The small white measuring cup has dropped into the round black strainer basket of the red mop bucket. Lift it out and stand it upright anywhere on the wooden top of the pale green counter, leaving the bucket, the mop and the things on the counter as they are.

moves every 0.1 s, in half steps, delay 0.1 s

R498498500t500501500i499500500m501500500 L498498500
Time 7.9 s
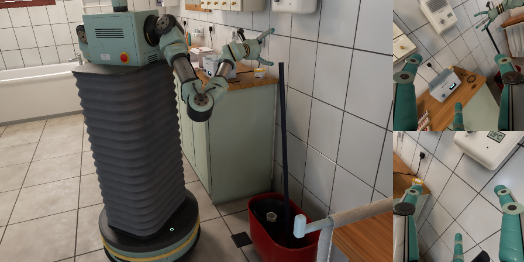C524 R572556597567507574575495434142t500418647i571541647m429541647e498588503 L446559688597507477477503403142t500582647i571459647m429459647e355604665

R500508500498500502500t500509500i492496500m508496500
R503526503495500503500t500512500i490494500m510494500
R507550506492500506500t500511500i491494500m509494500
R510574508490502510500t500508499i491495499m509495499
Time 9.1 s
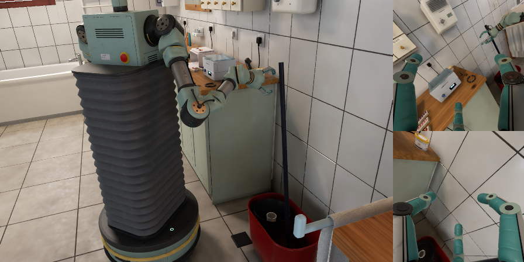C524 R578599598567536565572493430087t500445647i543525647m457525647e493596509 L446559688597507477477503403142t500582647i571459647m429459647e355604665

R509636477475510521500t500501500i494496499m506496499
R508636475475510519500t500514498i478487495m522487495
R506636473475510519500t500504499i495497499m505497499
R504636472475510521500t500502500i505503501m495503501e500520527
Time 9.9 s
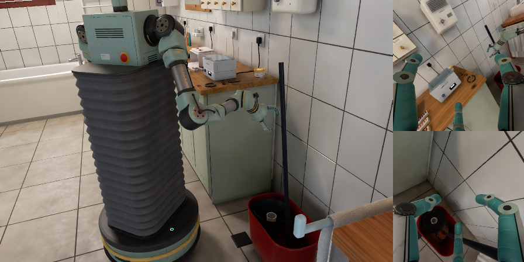C524 R581646589561567543565489425076t500454647i540523647m460523647e491603518 L446559688597507477477503403142t500582647i571459647m429459647e355604665

R507634467472512522500
R510634465470512524500
R509628467470514524500
R511620470470514522500
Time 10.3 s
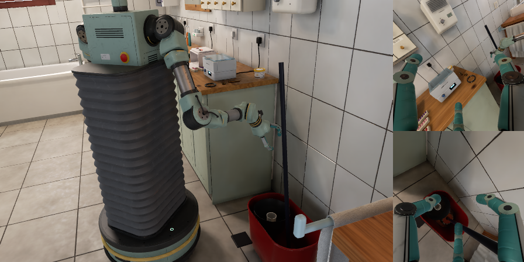C524 R583669583554580527562485423077t500454647i540523647m460523647e495607526 L446559688597507477477503403142t500582647i571459647m429459647e355604665

R511604472473512521500
R510592476477510519500
R509574477480510516500
R506558483485508513500
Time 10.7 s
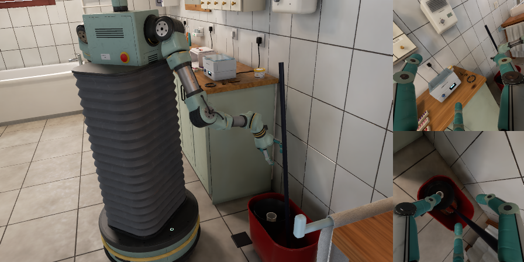C524 R584688578545589512559481421077t500454647i540523647m460523647e501610537 L446559688597507477477503403142t500582647i571459647m429459647e355604665

R505538489488506508500
hold
hold
hold
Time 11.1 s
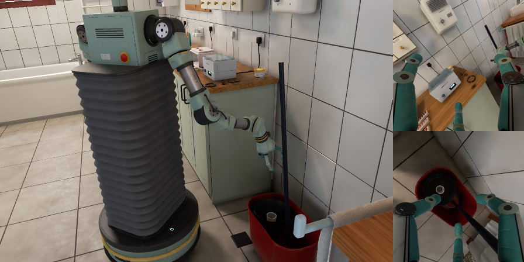C524 R585694576541591504557478421077t500454647i540523647m460523647e505610544 L446559688597507477477503403142t500582647i571459647m429459647e355604665

hold
hold
hold
R498496500
hold
hold
R498496498
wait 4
R498502500e505502497 L498502500
R498510500e505510497 L498510500e502514502
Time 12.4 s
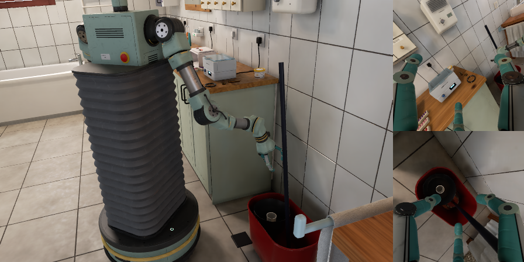C524 R585694576541591504557478421077t500454647i540523647m460523647e505610544 L446559688597507477477503403142t500582647i571459647m429459647e355604665

R498520500e505522497 L498520498e502524502
R498530500e502534500 L498532498e502534502
R500540500e502544500 L498540498e502544500
R500548500e501550504 L496550499e500550500
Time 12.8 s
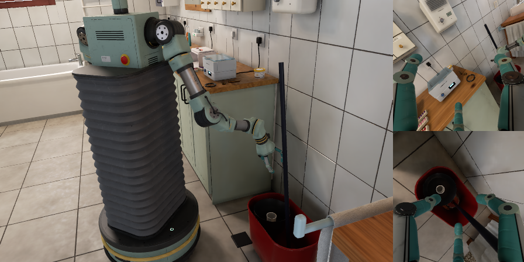C524 R585698576541591504557478421077t500454647i540523647m460523647e505613543 L446562688597507477477503403142t500582647i571459647m429459647e355607665

R500558500e503554507 L496558499e499556496
R498560500e503554507 L498562500e497556495
R498556500e503554505 L498558500e498554498
R498550500e502554502 L498552498e500552500
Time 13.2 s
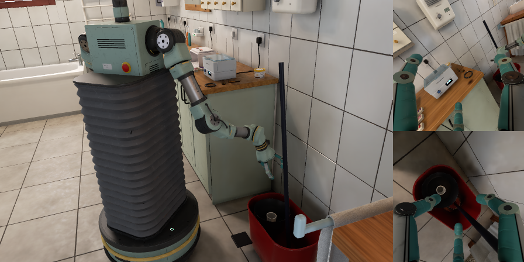C524 R585707576541591504557478421077t500454647i540523647m460523647e506622544 L446572688597507477477503403142t500582647i571459647m429459647e355616664

R500548498e502552502 L498548498e502552502
R498550498e502552502 L498550498e502552500
R498550500e502552502 L498548500e502552502
R498550500e502552502 L498550500e500552500
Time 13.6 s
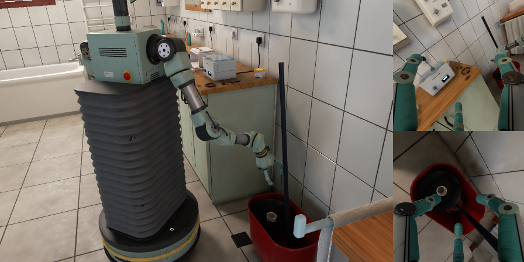C524 R585716576541591504557478421077t500454647i540523647m460523647e506630544 L446581688597507477477503403142t500582647i571459647m429459647e354625664

R500548500e502552502 L498548500e500552502
R500548500e502552502 L498548500e500552502
R500548500e502552500 L498548498e502552502
R498550500e502554502 L498550498e500554500
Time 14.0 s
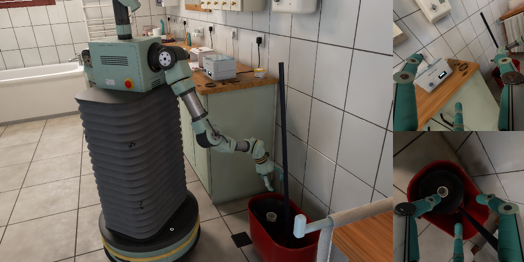C524 R585725576541591504557478421077t500454647i540523647m460523647e506639544 L446589688597507477477503403142t500582647i571459647m429459647e354633664

R498550500e502554502 L498552498e500554500
R498550498e500554502 L498550500e500554500
R500548498e500554500 L498550500e502552502
R500550500e502554502 L498550500e502554502
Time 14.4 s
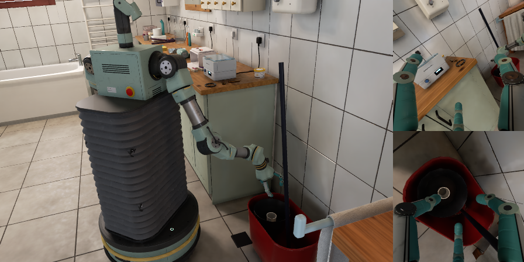C524 R585733576541591504557478421077t500454647i540523647m460523647e506648544 L446598688597507477477503403142t500582647i571459647m429459647e354642664

R498550500e502554500 L498550500e502554502
R498552500e502554502 L498552498e500554500
R498550500e502554500 L498550498e500554500
R500550500e502554502 L498552498e500554500
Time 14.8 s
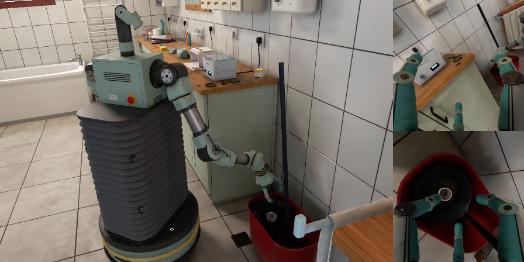C524 R585742576541591504557478421077t500454647i540523647m460523647e506656544 L446607688597507477477503403142t500582647i571459647m429459647e355651664

R500550500e502554502 L498552500e500554500
R500550500e502554502 L498552500e500554500
R498550500e500554500 L498550500e502554502
R498550500e500556500 L498550500e502554502
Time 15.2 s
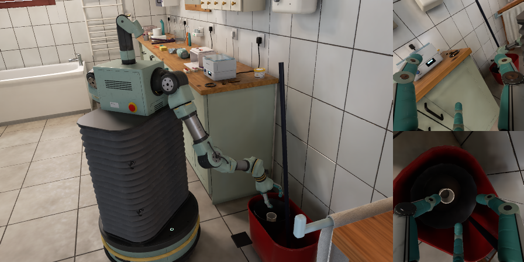C524 R585751576541591504557478421077t500454647i540523647m460523647e506665544 L446616688597507477477503403142t500582647i571459647m429459647e354660664

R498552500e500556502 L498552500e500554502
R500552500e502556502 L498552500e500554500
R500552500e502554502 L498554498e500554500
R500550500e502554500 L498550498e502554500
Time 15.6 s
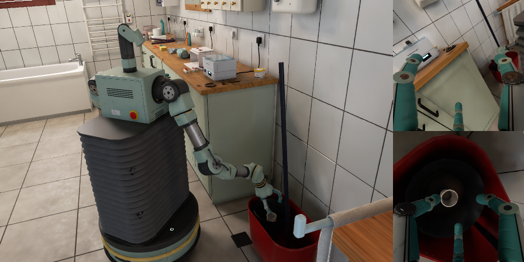C524 R585760576541591504557478421077t500454647i540523647m460523647e506674544 L446625688597507477477503403142t500582647i571459647m429459647e354669664

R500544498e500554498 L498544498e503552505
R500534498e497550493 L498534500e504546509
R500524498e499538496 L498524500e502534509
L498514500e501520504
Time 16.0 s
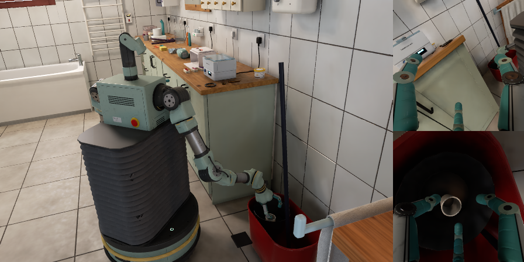C524 R585768576541591504557478421077t500454647i540523647m460523647e506683544 L446633688597507477477503403142t500582647i571459647m429459647e355678665

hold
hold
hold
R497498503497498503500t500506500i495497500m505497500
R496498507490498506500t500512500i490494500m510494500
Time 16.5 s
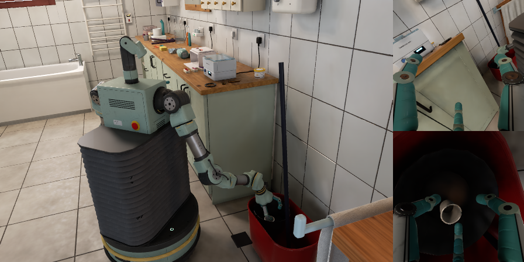C524 R585770576541591504557478421077t500454647i540523647m460523647e505686543 L446635688597507477477503403142t500582647i571459647m429459647e355680665

R495498513485496511500t500512500i489494500m511494500
R494502517480494514500t500512500i489494500m511494500
R494518517478492516500t500502500i498499500m502499500
R496534516480494514500t500506499i493496498m507496498
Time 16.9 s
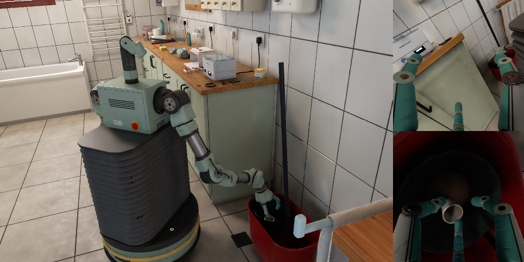C524 R584770578536593499560476423053t500466647i530517647m470517647e507686547 L446635688597507477477503403142t500582647i571459647m429459647e355680665

R500546508485496511500t500503500i497498500m503498500
R503550505t500505499i494496498m506496498
R502542498t500510497i488493496m512493496
R502530498t500506500i495497500m505497500
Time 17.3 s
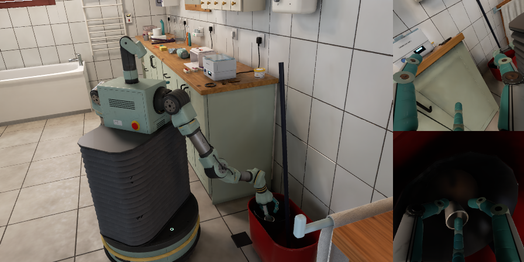C524 R584777579529595491564473428042t500471646i525514646m475514646e513685556 L446635688597507477477503403142t500582647i571459647m429459647e355680665

R501516496t500509501i493496501m507496501
Rt500501502i501501502m499501502
R497500495t500504499i494497498m506497498
Rt500502501i499499501m501499501
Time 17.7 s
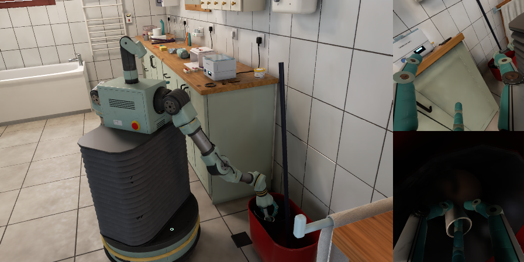C524 R584781579529595491564473428025t500480646i518510646m482510646e515684560 L446635688597507477477503403142t500582647i571459647m429459647e355680665

R497498495t500504500i498499501m502499501
R497498495t500503501i499499502m501499502
Rt500505500i497498500m504498500
Rt500505500i496498500m504497500
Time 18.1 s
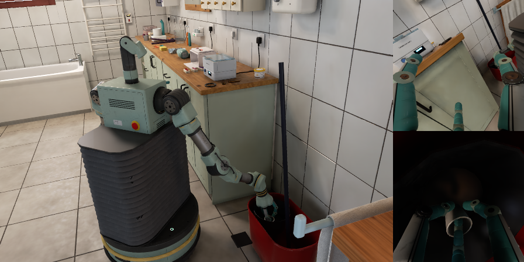C524 R584781579529595491564473428020t500483646i516509647m484509647e515685559 L446635688597507477477503403142t500582647i571459647m429459647e355680665

Rt500505500i495497500m505497500
Rt500505500m504498500
Rt500505500i495497500m505498500
Rt500505500i495497500m505497500
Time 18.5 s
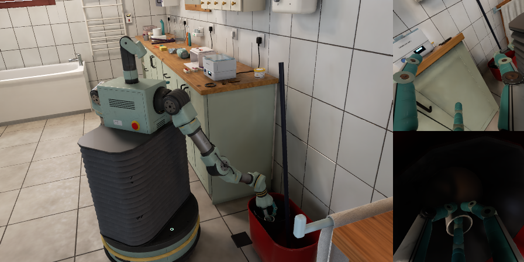C524 R584781578529595491564473428009t500489647i511506647m489506647e515685559 L446635688597507477477503403142t500582647i571459647m429459647e355680665

Rt500501500i495497500m501499500
Rt500503498i496498497m505497497
R500492500t500509494i489494492m513492491
R498482502t500515491i482491487m520488486
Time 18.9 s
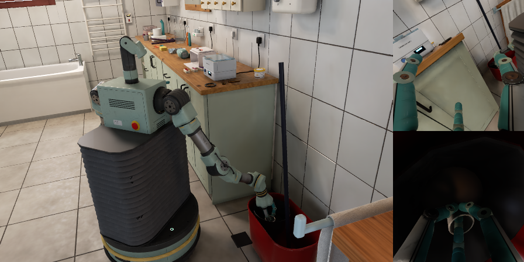C524 R584781578529595491564473428004t500491647i508504648m490506648e515685559 L446635688597507477477503403142t500582647i571459647m429459647e355680665

R496462501500496500500t500516491i481490487m521488485
R493442503500494498500t500514492i481490487m520488486
R492420508500486498500
R488400516500476498500e474500435
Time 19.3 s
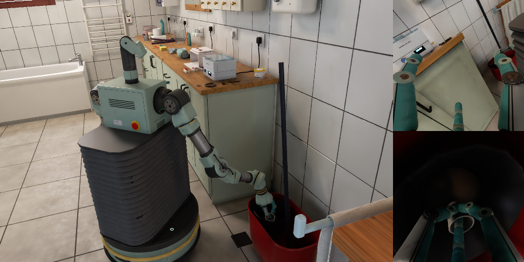C524 R583777578529595491565473429000t500494645i507503645m492505646e512685555 L446635688597507477477503403142t500582647i571459647m429459647e355680665

R486386528498466498500e482494434
R485378538499458496500
R483378549499454496500
R482380560501452496500
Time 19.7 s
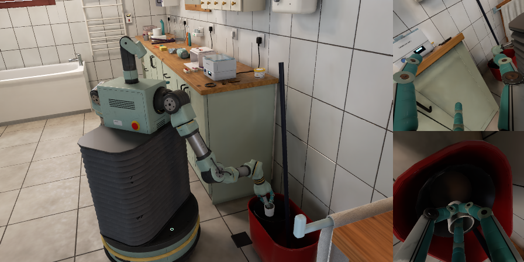C524 R582760582532595496575472440000t500494645i507503645m492505646e508685544 L446635688597507477477503403142t500582647i571459647m429459647e355680665

R483384566501450496500
R484384572501450496500
R480388578501450496500
R482388582501452496500e544476504
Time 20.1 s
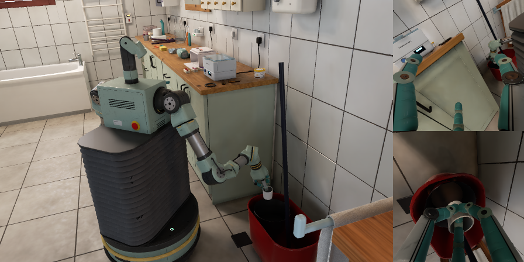C524 R579740593535594506588470463000t500494645i507503645m492505646e510683539 L446635688597507477477503403142t500582647i571459647m429459647e355680665

R481388586501452496500
R482390588501454496500
R482390590503454497500
R484394591503456497500
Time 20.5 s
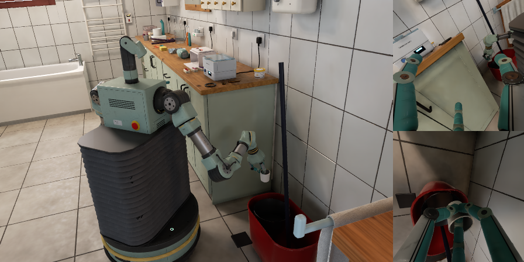C524 R576722607534593515594467488000t500494645i507503645m492505646e517679541 L446635688597507477477503403142t500582647i571459647m429459647e355680665

R484394591503456497500m521488485
R484400589503458497500
R483408582502462498500
R485418575502468498500
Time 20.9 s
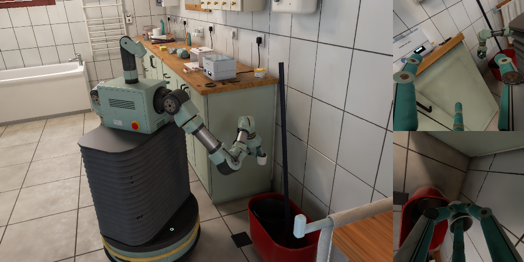C524 R574705623531592525593465512000t500494645i507503645m492505646e528674548 L446635688597507477477503403142t500582647i571459647m429459647e355680665

R488430563502472498500
R490442553502478498500
R494456538502484500500e521484535
R495474521
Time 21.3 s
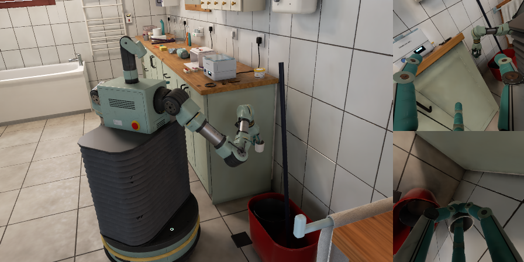C524 R572693635527591531589464527000t500494645i507503645m492505646e536668555 L446635688597507477477503403142t500582647i571459647m429459647e355680665

hold
hold
hold
R496478501500498498500
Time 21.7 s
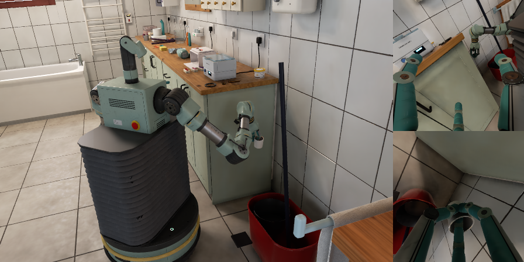C524 R571690637526591532588464530000t500494645i507503645m492505646e537667558 L446635688597507477477503403142t500582647i571459647m429459647e355680665

R491458502
R487432505500496498500
R482412508502496500500
R477392513502494500500e560426516
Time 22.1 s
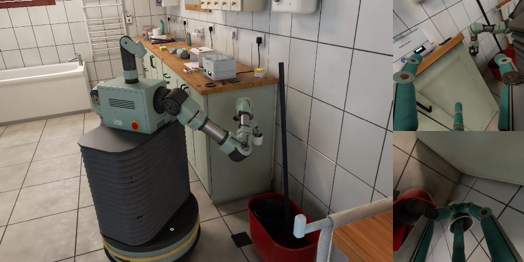C524 R570684638526591533588463531000t500494645i507503645m492505646e540664558 L446635688597507477477503403142t500582647i571459647m429459647e355680665

R470376516502492500500e565410521
R465368519502492498500e566398527
R463366520500492498500t500512493e563388531
R460366522500492500500e555388537
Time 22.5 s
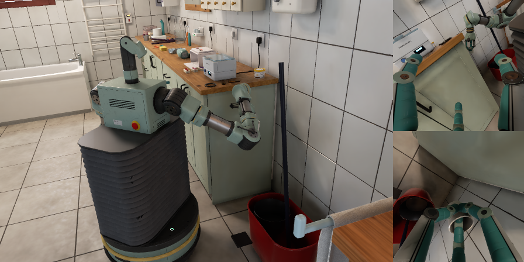C524 R565664641525590535586463534000t500494645i507503645m492506646e550650561 L446635688597507477477503403142t500582647i571459647m429459647e355680665

R458368523500490500500e547386545
R455370527502490500500e537388553
R450372532502490500500e530392558
R445372535500490500500e523386563
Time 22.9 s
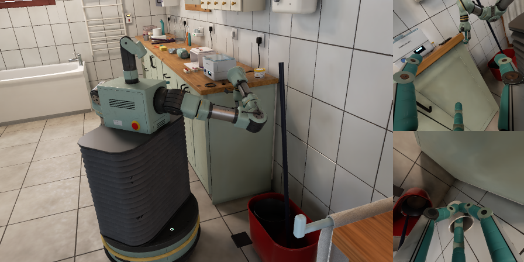C524 R558643646524590536584462539000t500494645i507503645m492505646e559631567 L446635688597507477477503403142t500582647i571459647m429459647e355680665

R442374540500490500500e514374567
R437378543500488500500e506368563
R434382549500488500500e498368561 Le500496500
R429388552500488500500e488370561
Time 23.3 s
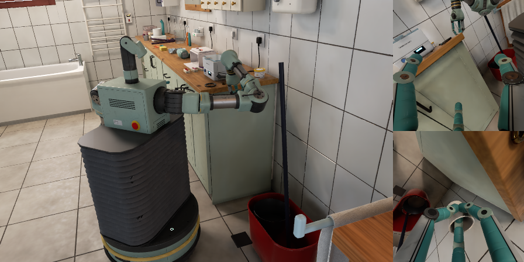C524 R549623653522590537582462544000t500494645i507503645m492505646e562611577 L446635688597507477477503403142t500582647i571459647m429459647e355680665

R424394557498488500500e478378571
R419400560498488500500e469386573
R414408565496488499500e459394581
R408420570496486499500
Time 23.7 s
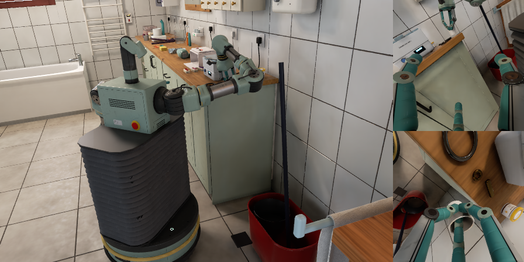C524 R536607662519591537578463550000t500494645i507503645m492505646e559590588 L446635688597507477477503403142t500582647i571459647m429459647e355680665

R405430575496486499500
R400446580496486501500
R397460583494486501500e429454607
R394480587492484498500t499512493m522488484e422468611
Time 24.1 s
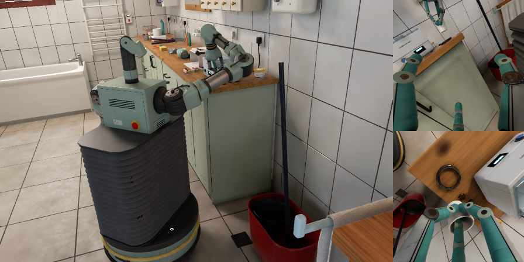C524 R521596675516592536574465557000t500494645i507503645m492505646e551576603 L446635688597507477477503403142t500582647i571459647m429459647e355680665

R396498587491484496500e420486611
R402522580491486496500e423506604
R412540572492486498500
R430556558492488498500
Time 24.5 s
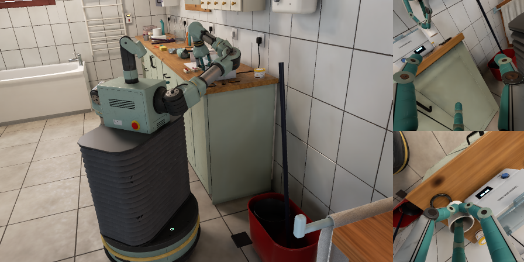C524 R504597690515594531568467565000t500494645i507503645m492506646e538571621 L446635688597507477477503403142t500582647i571459647m429459647e355680665

R447564543494490499500
R467564527497494497500
R480558516
R490544506500498500500e498544520
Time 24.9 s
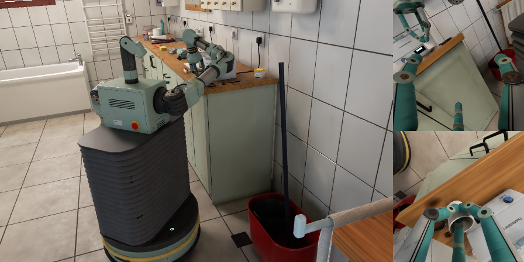C524 R496607697514595528565469570000t500494645i507503645m492506646e531577631 L445635688597507477477503403142t500582647i571459647m429459647e355680665

R494532501
R498516500
hold
hold
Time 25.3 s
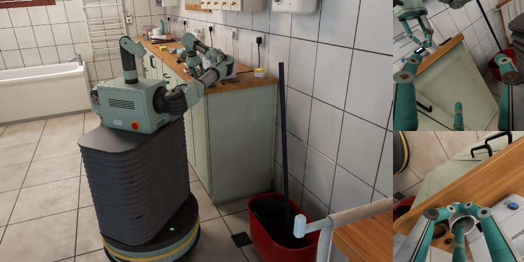C524 R494611698514595529564469570000t500494645i507502645m493507646e531582633 L445635688597507477477503403142t500582647i571459647m429459647e355680665

hold
Rt499511494m519486485
hold
Rt500506497i490495494m510493494
R502508498t500501500i499500500m501500500
R502504498t500499500i501501500m499501500
